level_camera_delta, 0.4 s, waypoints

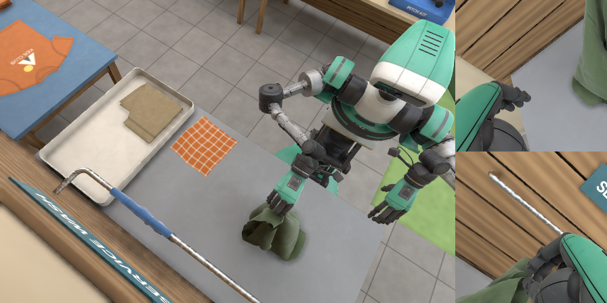R 220 838 169, -23 91 -35, -50 -42 -76, 0, tips 16 47 120, 20 59 125, 5 53 123, -12 52 122, -28 54 109. L 577 868 205, 0 100 0, 56 -1 83, 96, tips 15 12 123, 21 -106 124, 4 -106 125, -13 -107 122, -28 -104 102. Base. Camera 1234, 5 91 41, 100 -6 0

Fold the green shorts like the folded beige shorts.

R497444509491500506500t504526485i500477490m500495497r500500500l500501500 L501499500500500500500 B500500500
